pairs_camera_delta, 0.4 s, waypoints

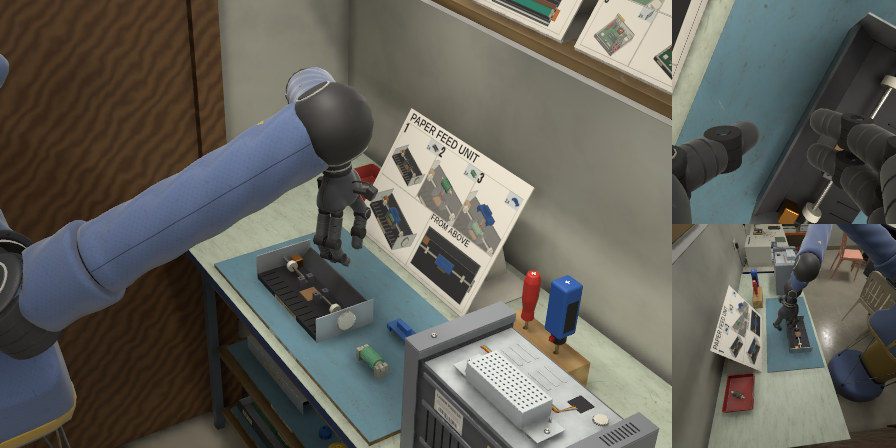R 24 48 2009, 12 86 50, -58 47 -66, 40, tips 0 -32 177, 15 30 178, -15 31 178. Camera 1971, 0 -85 -53

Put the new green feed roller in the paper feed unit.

position x=+26 y=+81 z=-129 rotation rx=+1.8 ry=+9.6 rz=+11.0 grip=+1 thumb thumb_x=+0 thumb_y=+0 thumb_z=+0 index index_x=+0 index_y=+0 index_z=+0 middle middle_x=+0 middle_y=+1 middle_z=+0
